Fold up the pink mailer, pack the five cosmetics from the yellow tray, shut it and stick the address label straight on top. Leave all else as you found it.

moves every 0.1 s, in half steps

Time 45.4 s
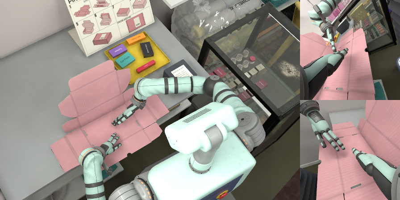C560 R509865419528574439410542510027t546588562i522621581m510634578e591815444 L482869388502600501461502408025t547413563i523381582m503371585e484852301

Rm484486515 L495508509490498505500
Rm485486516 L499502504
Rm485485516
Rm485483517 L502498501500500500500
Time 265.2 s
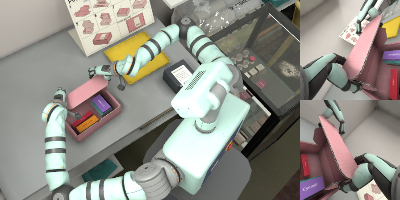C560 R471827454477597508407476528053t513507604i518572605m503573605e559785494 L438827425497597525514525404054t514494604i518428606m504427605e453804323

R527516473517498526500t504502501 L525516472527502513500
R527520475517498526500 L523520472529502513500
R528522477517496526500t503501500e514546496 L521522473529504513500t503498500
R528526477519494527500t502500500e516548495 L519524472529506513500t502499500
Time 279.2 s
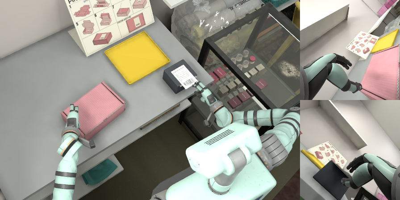C560 R579854465450551569470414542027t513519604i517560605m503559605e669814409 L451827409494587550510550414054t512494604i518427605m504428605e453820297

R472496535e470504524
R479496527
R490496514
hold
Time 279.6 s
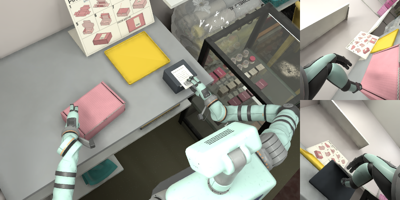C560 R574854471450551569470414542027t513519604i517560605m503559605e665815413 L451827409494587550510550414054t512494604i518427605m504428605e453820297

R501496498
Rt500502500i500498500m500498500
Rt500505500i500496500m500496500
Rm500496500
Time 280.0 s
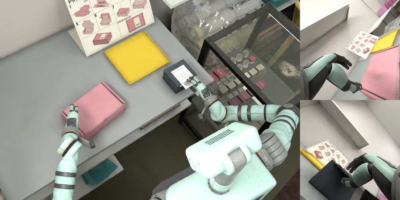C560 R574854471450552569470414542022t513522604i517557605m503557605e664815413 L451827409494587550510550414054t512494604i518427605m504428605e453820297

Rt500504500i500496500m500496500
Rt500503500i500496500m500496500
Rt500503500i500496500m500496500
Rt500503500i500496500m500496500
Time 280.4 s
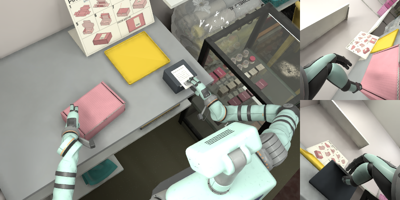C560 R574854471450552569470414542014t513526604i517553605m503552605e664815413 L451827409494587550510550414054t512494604i518427605m504428605e453820297

Rt500503500i500496500m500495500
Rt500504500i500496500m500495500
Ri500496500m500495500
Rt499504500i500496500m501500500
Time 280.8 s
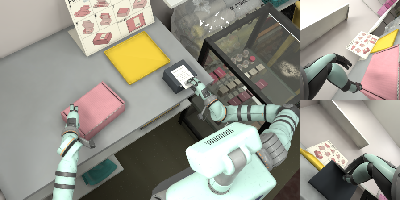C560 R574854471450551569470414542007t513529604i517549605m503549606e664815413 L451827409494587550510550414054t512494604i518427605m504428605e453820297

Rt499504500i500495500m500501499
Rt500504500i501500500m500501499
Rt500504500
Rt500504500i500500499
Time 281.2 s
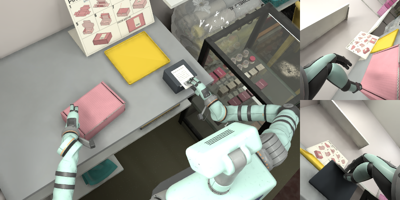C560 R574854471450552569470414542003t513533605i518549606m503550605e665815413 L451827409494587550510550414054t512494604i518427605m504428605e453820297

Rt500503499i499495499m500499500
Rt501512495i499488496m500496498
Rt503521490i499482493m501492497
Rt503522488i499480491m501492496
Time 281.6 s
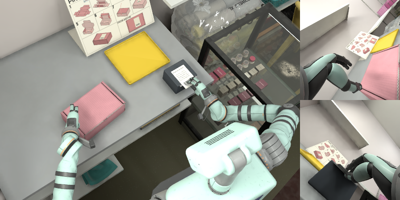C560 R574854471450551570470414541000t513537603i519547606m503548604e665815413 L451827409494587550510550414054t512494604i518427605m504428605e453820297

Rm501492496
hold
Rt503519490
Ri500481491
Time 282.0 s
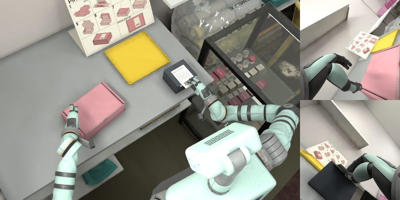C560 R573853471450551570470414541000t512538603i516547605m504548604e664815413 L451827409494587550510550414054t512494604i518427605m504428605e453820297

hold
R505494497
R506482494
R513464485
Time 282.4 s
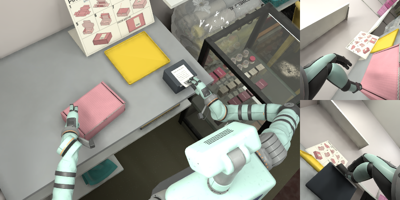C560 R574851471450552569470414542000t512538602i516545605m504546604e665814413 L451828410494587549510550414054t512494604i518427605m504428605e453820297

R520444475
R525428468
R524420463e537438497
R518422462500498500500
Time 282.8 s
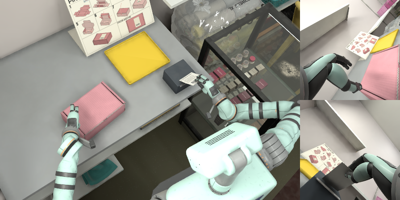C560 R579838464450552569470414542000t512538602i516545605m505547604e673803411 L451827409494587550510550414054t512494604i518427605m504428605e453820297

R501426465
R460442475500496500500
R417460483500494500500e454530534
R388474490498492499500e424550550
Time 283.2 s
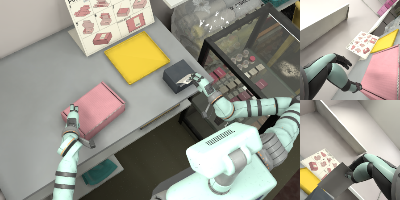C560 R567825458448553567468415542000t512538602i516545605m505547604e671800415 L451827409494587550510550414054t512494604i518427605m504428605e453820297

R372480494499492497500e404554554
R366480494499492497500e390550550
R366480492498492499500e382538543
R367482490498490499500e377526537
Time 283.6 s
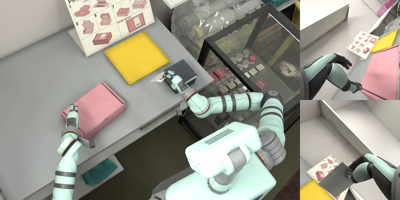C560 R537822457445554563464416541000t512538602i516545605m505547604e648811425 L451827409494587550510550414054t512494604i518427605m504428605e453820297

R367482490497490497500e375516531
R366482492497492497500e371506523
R368482493498492499500e372496513
R378488483500492500500e383498499
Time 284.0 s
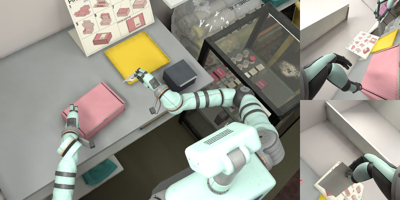C560 R508819456442556559461417540000t512538602i516545605m505547604e620813430 L451827409494587550510550414054t512494604i518427605m504428605e453820297

R392496471503494503500e393506486
R407508455508496509500t505518491i500483491m499493497e404520470
R419516444511498512500e414530459
R427520440512500514500e419530452
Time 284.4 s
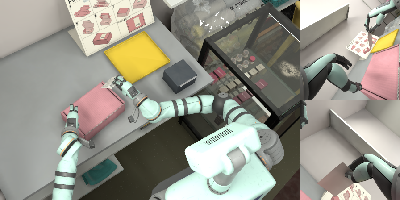C560 R487821446437549561465413534000t512538602i517544605m503547604e599817424 L451827409494587550510550414054t512494604i518427605m504428605e453820296

R430524436512500514500e420526448
R429522438513500512500e420520442
R432520441511500512500e423512438
R450514453510500509500e438504449
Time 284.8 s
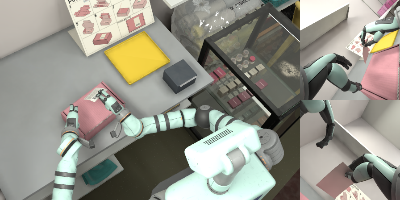C560 R471826433434537565474407526000t512538602i517544605m503547604e581821411 L450827409494587550510550414054t512494604i518427605m504428605e453820297

R468508467506500506500
R486502483
hold
hold
